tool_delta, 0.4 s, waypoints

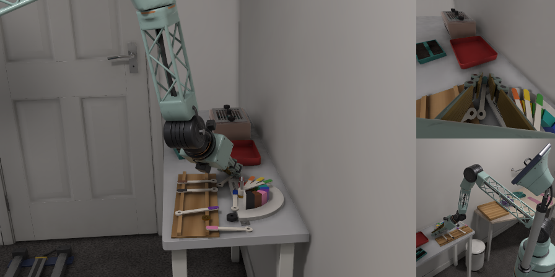R 64 621 1381, 39 62 68, 87 0 -50, 21. Base. Camera 649, -1 35 94, 100 2 0

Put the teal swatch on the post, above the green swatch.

R498500501500500500489 B500500500
